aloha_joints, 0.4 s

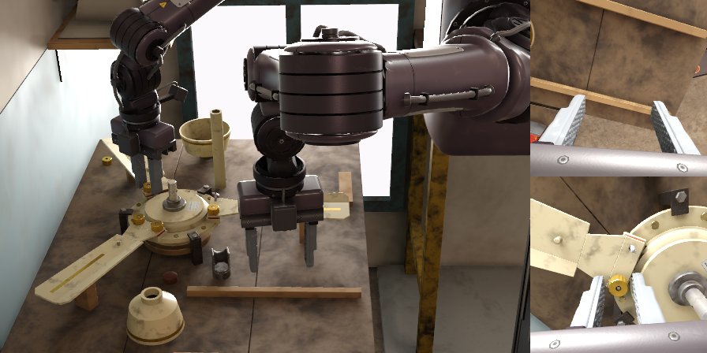R joints 95 16 -120 63 -66 17 84, 594 -146 78, -1 0 -100, -82 57 0, 28. L joints 112 47 -120 132 -70 2 -88, 346 169 142, 0 -1 -100, -98 -18 0, 67. Torso joints 751. Base. Camera 290 1168 861, 6 -86 -50, -100 -6 -3
[1.957, 0.817, -2.098, 2.308, -1.214, 0.030, -1.533, 0.61, 1.657, 0.282, -2.103, 1.094, -1.148, 0.302, 1.461, 0.25, 0.751, 0.000, 0.000, 0.000]

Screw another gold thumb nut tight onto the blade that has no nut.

[1.954, 0.816, -2.100, 2.306, -1.211, 0.026, -1.534, 0.61, 1.703, 0.253, -2.207, 1.115, -1.072, 0.370, 0.691, 0.25, 0.752, 0.000, 0.000, 0.000]
